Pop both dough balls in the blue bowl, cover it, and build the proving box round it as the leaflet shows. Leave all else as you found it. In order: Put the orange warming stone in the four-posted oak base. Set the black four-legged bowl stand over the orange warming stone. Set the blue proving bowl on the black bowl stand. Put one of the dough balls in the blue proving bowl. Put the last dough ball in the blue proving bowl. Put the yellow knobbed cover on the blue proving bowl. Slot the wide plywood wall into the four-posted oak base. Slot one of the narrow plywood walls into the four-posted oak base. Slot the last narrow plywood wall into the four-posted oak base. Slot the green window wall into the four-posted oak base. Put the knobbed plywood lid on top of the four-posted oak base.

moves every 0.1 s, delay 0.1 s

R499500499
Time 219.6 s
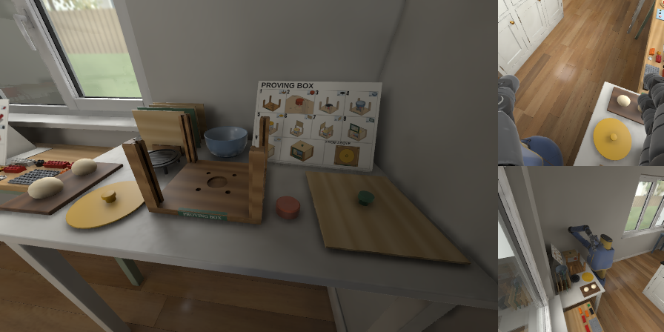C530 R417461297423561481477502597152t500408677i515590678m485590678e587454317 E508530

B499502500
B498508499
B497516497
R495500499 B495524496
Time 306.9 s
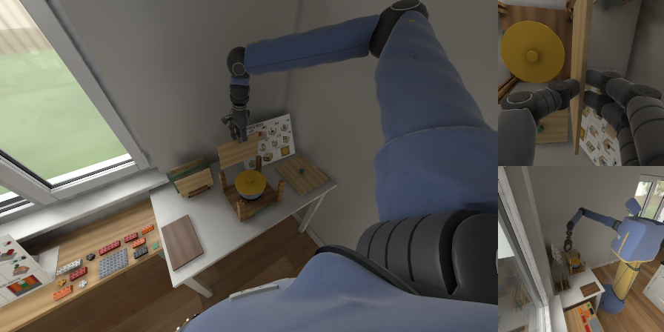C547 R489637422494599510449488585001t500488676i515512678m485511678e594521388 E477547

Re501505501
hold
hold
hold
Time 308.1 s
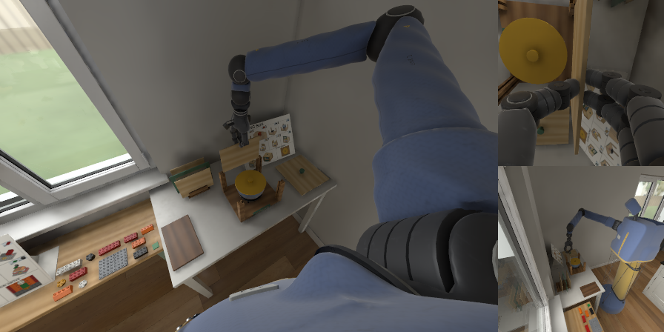C547 R490641421495599510448489585001t500488676i515512678m485511678e594523389 E477547

R499503498
hold
hold
hold
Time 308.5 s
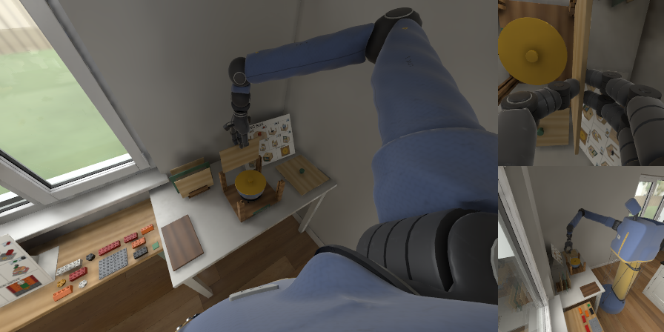C547 R490642421495599510448489585001t500488676i515512677m485511678e594524389 E477547

hold
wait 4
R500508498
R499520498e498512503
R499531498e497516504
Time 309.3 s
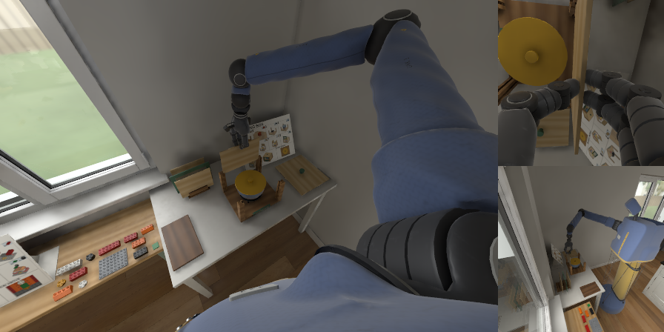C547 R490647421495599510448489585001t500488676i515512677m485511678e593526390 E477547

R499535499e495521505
R500538498e496524505
R499538498e495525505
R499537498e496523504
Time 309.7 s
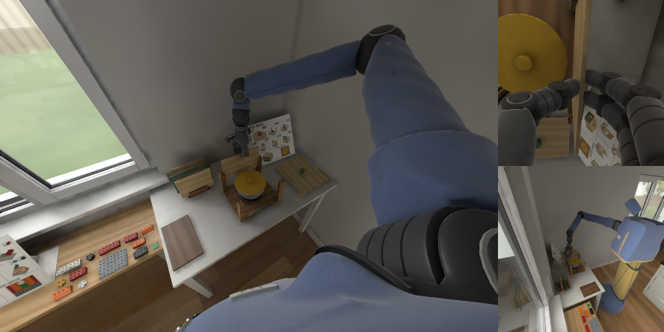C547 R490664421495599510448489585001t500488676i515512677m485511678e591535392 E477547

R500536498e496521503
R500533498
R500528498
R499519498
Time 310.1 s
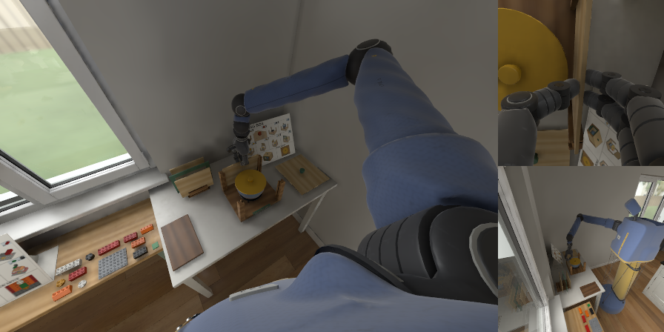C547 R490678421495599510448489585001t500488676i515512677m485511678e588542393 E477547

R500511498
R499503498
hold
hold
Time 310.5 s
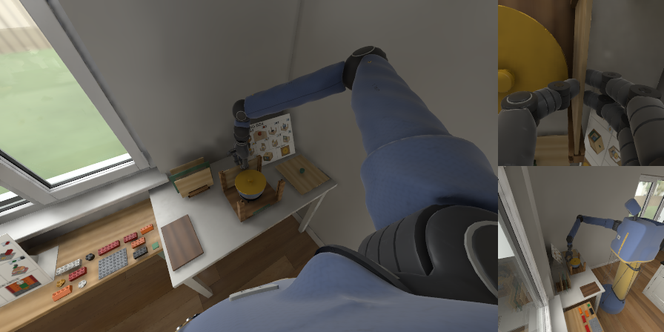C547 R490681421495599510448489585001t500488676i515512677m485511678e588545393 E477547

hold
Rt500506497i500495498m500494498
Rt500501500i500499500m500499500
R500498499t500499500i500502500m500502500
R500496499t500498500i500503500m500503500
R499486499t500496500i500504500m500504500
R496474498t500494500i500505500m500505500e502487499
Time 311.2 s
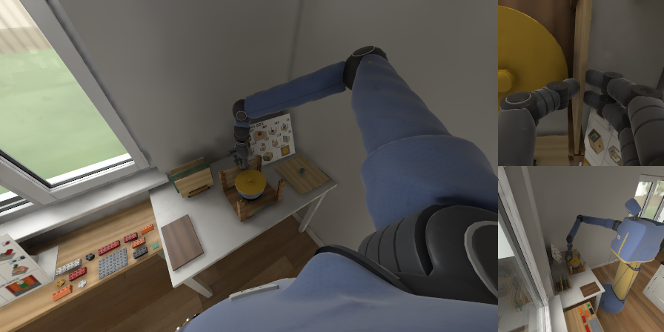C547 R490679421495599510448489585007t500485677i515515678m485515679e588544393 E477547

R483470499i500503500e489484502
R467472501i500502500e473488506
R453483501e461494508
R446491502500499500500e451500509
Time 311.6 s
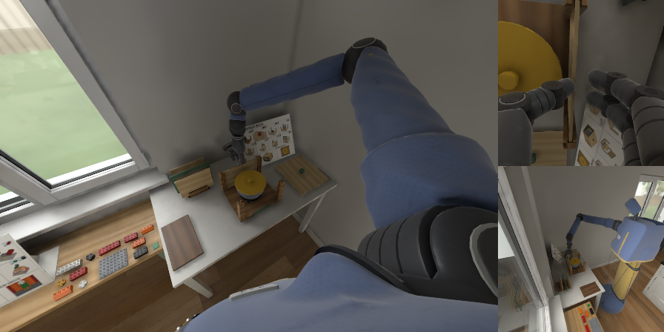C547 R480670422495599510448488585015t500480677i515518678m485518679e578539395 E477547

R444496501e448504508
R444495502e449503506
R445498501e449507504
R445497501e450507502
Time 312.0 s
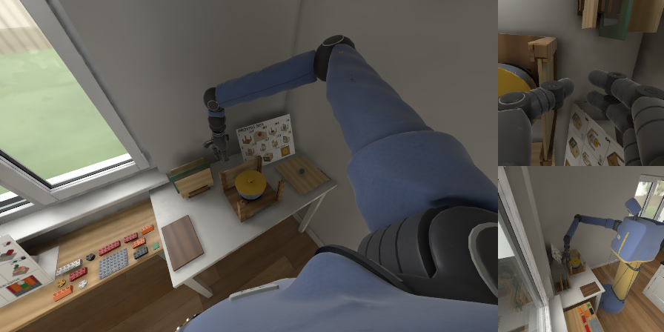C547 R454669423495599510447489584016t500480677i515518678m485518679e556540397 E477547

R444497501500500501500e447505499
R444498501e448505497
R444499501e447508495
R444498502e446508493
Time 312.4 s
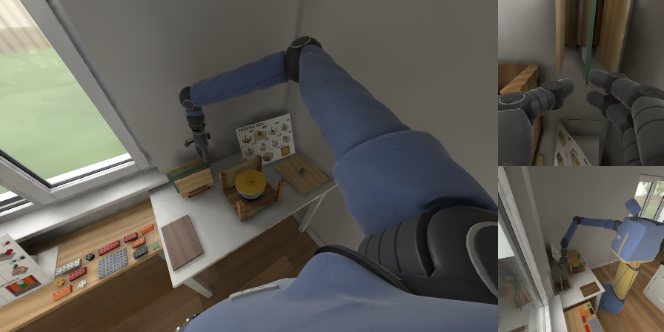C547 R433668424495599509447489584016t500480677i515518678m485518679e533540396 E477547

R447504501e447512491
R452507500501500501500
R469514500
R486517500
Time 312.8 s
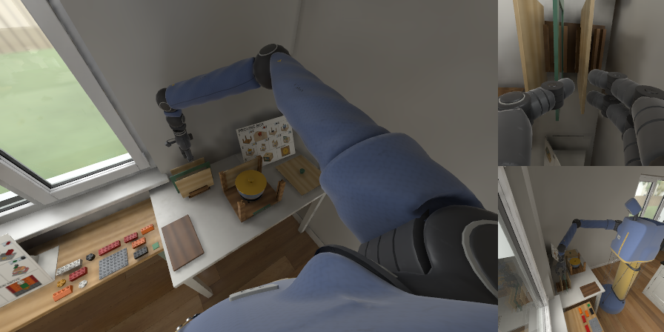C547 R412671425494599509447489584016t500480677i515518678m485518679e514546392 E477547

R497512499
hold
R500498498
hold
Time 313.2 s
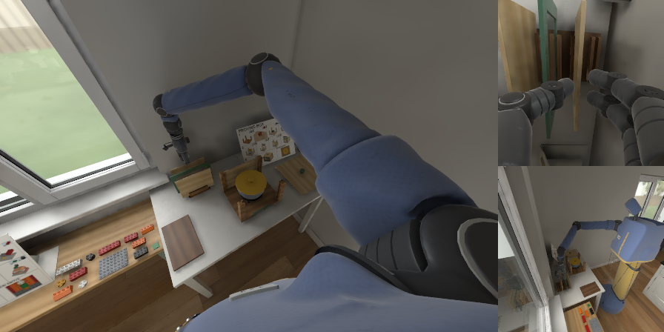C547 R410675425494599510447489584016t500480677i515518678m485518679e513548392 E477547

R499500498
R499507499
R500515500500501500500
R500519499e492514499
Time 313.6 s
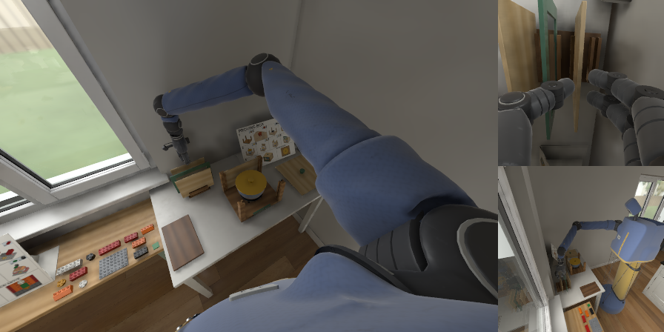C547 R410679426494599510448489585016t500480677i515518678m485518679e513551392 E477547

R500517499
R500509499
hold
hold
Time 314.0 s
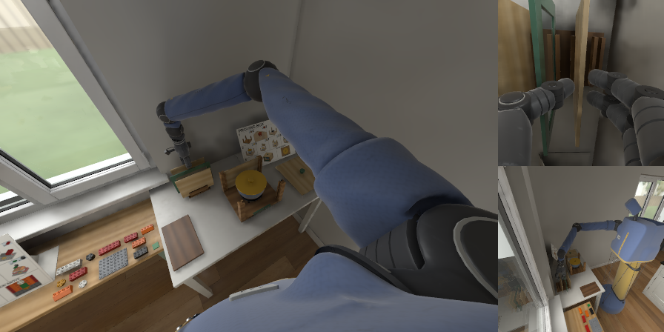C547 R410684425494599510448489585016t500480677i515518678m485518679e512553392 E477547

Rt500505500i500496500m500495499
Rm500494500
Rt500506500i500496500m500494500
Rt500505500i500495500m500495500
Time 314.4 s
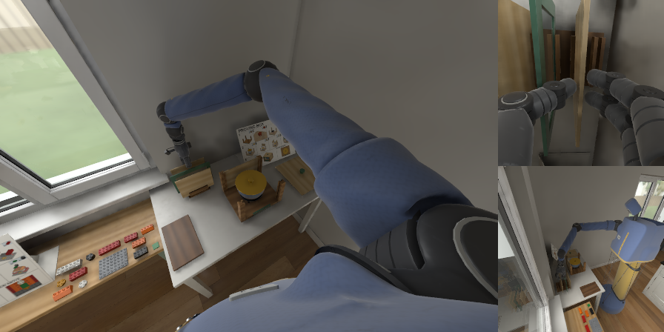C547 R410683426494599510448488585008t500484677i515515678m485514678e512553392 E477547

Rt500505500m500494500
Rt500500499i500495500m500499499
Rt500504498i500498499m500496498
Rt500510496i500495498m500493497
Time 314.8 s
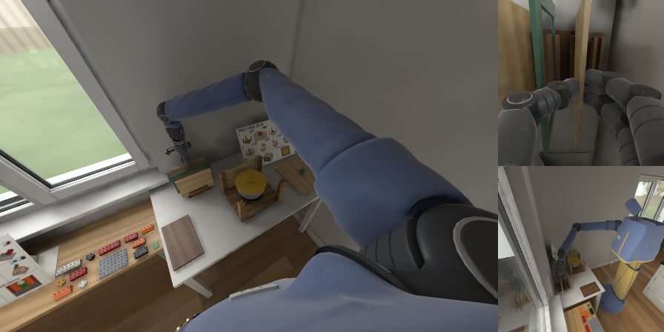C547 R410683425494599510448488585004t500486677i515512678m485512679e512553392 E477547

Rt500515494i500492496m500490496
Rt500515494i500491496m500489496
R499496498i500490496m500488495
R500486498
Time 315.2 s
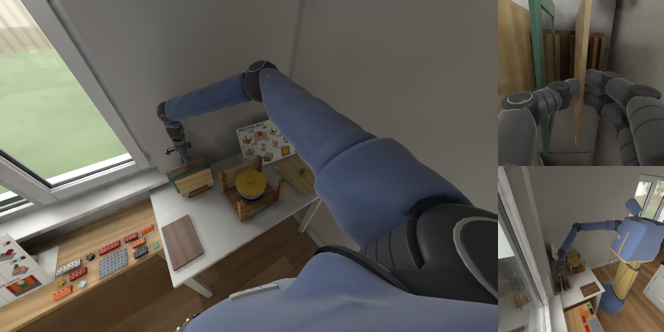C547 R410683425494599510448488585001t500489677i515512678m485512678e512553392 E477547

R500473498
R500458498e502476500
R500448497
R500442498
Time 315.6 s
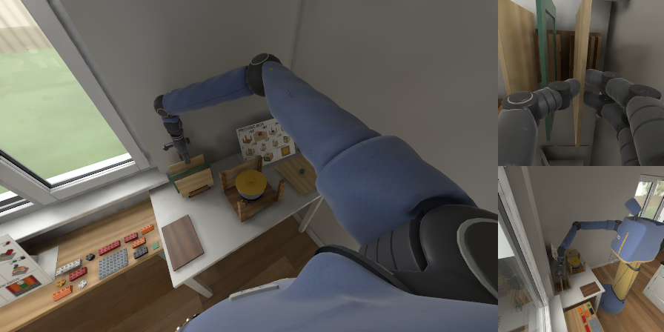C547 R410670425493599510448488585001t500489677i515512678m485512678e515542392 E477547

R501441498e505469499
R505444498500496499500e505466498
R510446498500490499500e511465498
R521452496499485499500
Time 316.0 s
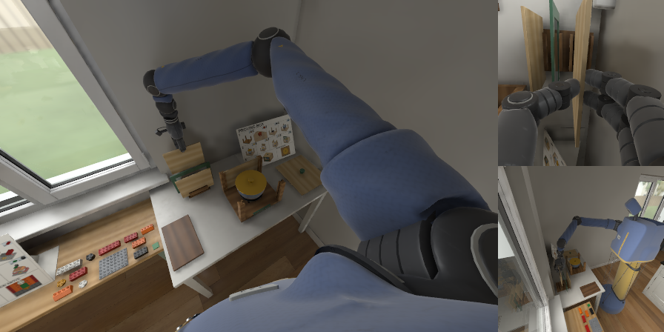C547 R412647425493599510445488582001t500489677i515512678m485512678e520528392 E477547

R533459496499482499500
R541472495499481500500
R544483495500481500500
R544490494500481499500e542488501
